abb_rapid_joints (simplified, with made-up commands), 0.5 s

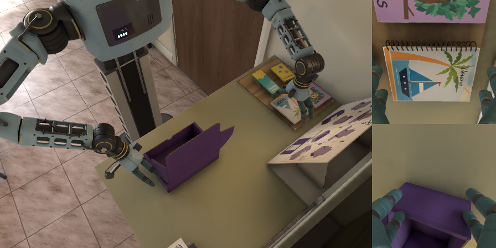R joints 75 69 -114 123 50 -39 -118, 395 -192 55, 29 30 -91, -94 -8 -33, 88, tips 19 -52 131, 19 52 131, -19 52 131, -19 -52 131. L joints 53 56 -70 72 75 -73 -166, 501 405 38, 0 0 -100, 100 0 0, 112, tips 19 78 124, 19 -76 125, -19 -76 125, -19 75 125. Torso joints 771. Base. Camera 819 -288 938, -47 30 -83, 59 80 -5
T_ROB_R: MoveAbsJ [74.6,68.5,-114.2,122.9,50.3,-38.6,-117.6], v10, fine, tool0;
T_ROB_R: g_MoveTo 87.6;
T_ROB_R: Set_thumb [18.6,-51.8,130.9];
T_ROB_R: Set_index [18.6,52.0,131.1];
T_ROB_R: Set_middle [-18.6,52.1,131.1];
T_ROB_R: Set_ring [-18.6,-52.3,131.0];
T_ROB_L: MoveAbsJ [52.7,56.3,-69.9,71.6,74.7,-72.6,-166.0], v10, fine, tool0;
T_ROB_L: g_MoveTo 111.7;
T_ROB_L: Set_thumb [18.6,77.8,123.9];
T_ROB_L: Set_index [18.6,-76.2,124.9];
T_ROB_L: Set_middle [-18.6,-75.7,124.9];
T_ROB_L: Set_ring [-18.6,75.1,125.4];
Set_torso [771.5];
Set_base [0.0,0.0,0.0];

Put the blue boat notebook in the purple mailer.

T_ROB_R: MoveAbsJ [74.8,66.9,-114.6,121.5,52.8,-39.8,-118.7], v20, fine, tool0;
T_ROB_R: Set_thumb [18.6,-51.7,131.1];
T_ROB_R: Set_index [18.6,52.0,131.2];
T_ROB_R: Set_middle [-18.6,51.0,131.0];
T_ROB_R: Set_ring [-18.6,-23.1,131.0];
T_ROB_L: MoveAbsJ [51.6,54.9,-70.2,69.5,74.2,-71.0,-166.6], v40, fine, tool0;
T_ROB_L: Set_thumb [18.6,79.0,123.4];
T_ROB_L: Set_index [18.6,-78.7,123.6];
T_ROB_L: Set_middle [-18.6,-78.2,123.6];
T_ROB_L: Set_ring [-18.6,78.3,123.6];
